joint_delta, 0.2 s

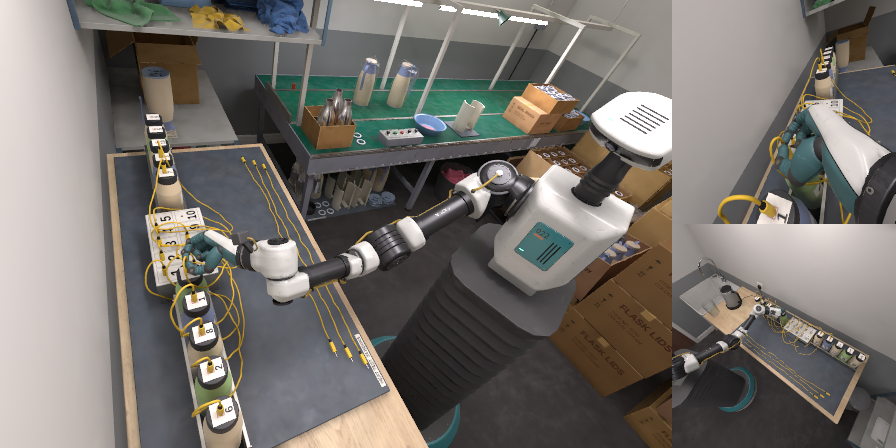R joints 54 17 44 -45 -57 127, 694 -542 230, 78 -29 -55, -30 -95 7, 0, tips 18 37 105, 19 53 107, 6 44 64, -10 41 57, -22 41 52. Torso joints 427. Base. Camera 894 -71 870, -62 -39 -68, -67 71 21

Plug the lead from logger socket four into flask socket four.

R498499489496505508501t502518489i503483488m500501499r500500500l500501500 B500500500
